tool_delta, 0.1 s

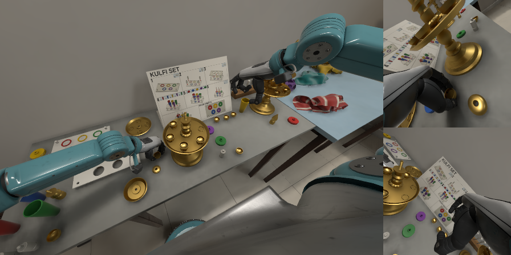R 180 277 372, 0 100 0, -59 0 81, 34, tips 15 13 110, 15 81 111, 6 43 75. L -154 510 274, 0 100 0, -58 0 -82, 24, tips 16 -28 125, 24 -67 125, 6 -66 126. Base. Head -24 50. Camera 530, 0 76 65, 100 0 0

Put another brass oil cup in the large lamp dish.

R500500500500500500499t500500499i500501500m500500500 L500500497500500500485t500492498i500504499m500505499 B500500500
